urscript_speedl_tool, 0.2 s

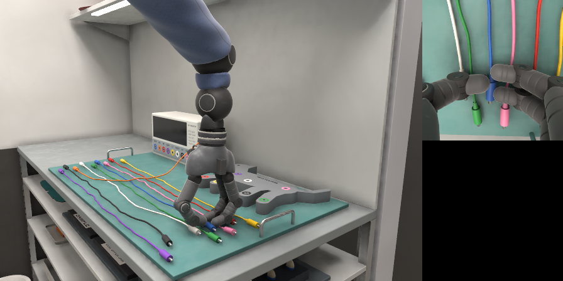R -7 322 696, -5 100 -5, 86 7 51, 2, tips 0 -15 159, 15 7 161, -15 12 160. Base. Camera 1230, 0 19 98, 100 0 0

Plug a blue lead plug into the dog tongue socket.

speedl(in_tool([0.005, 0.003, -0.040, -0.04, 0.01, 0.00]), a=5)
rq_move(255)
set_thumb([0.000, 0.000, 0.000])
set_index([0.000, 0.000, 0.000])
set_middle([0.000, 0.000, 0.000])
set_base([0.000, 0.000, 0.00])
